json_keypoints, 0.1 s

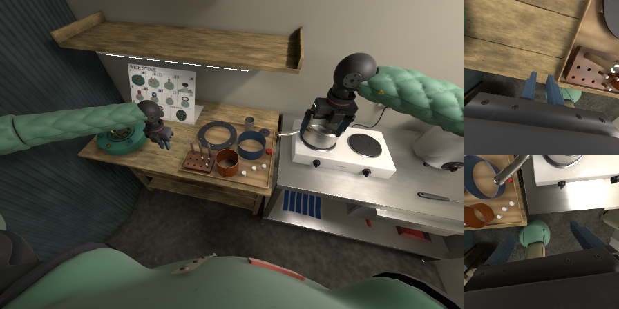R 586 -258 1124, 0 0 -100, 0 -100 0, 110. L 636 373 916, 0 0 -100, -14 -99 0, 21. Base. Camera 136 8 1557, 60 5 -80, 9 -100 0
{"right": {"points": [586.8, -258.0, 1244.4, 586.5, -193.2, 1124.3, 586.5, -323.2, 1124.5]}, "left": {"points": [636.5, 373.1, 1035.6, 633.6, 353.0, 915.6, 639.2, 393.4, 915.6]}, "base": [0.0, 0.0, 0.000]}

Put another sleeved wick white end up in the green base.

{"right": {"points": [586.7, -258.4, 1244.5, 586.4, -193.5, 1124.4, 586.4, -323.5, 1124.5]}, "left": {"points": [634.3, 319.2, 1026.1, 631.5, 298.9, 906.1, 637.1, 339.3, 906.1]}, "base": [0.0, -0.1, -0.001]}
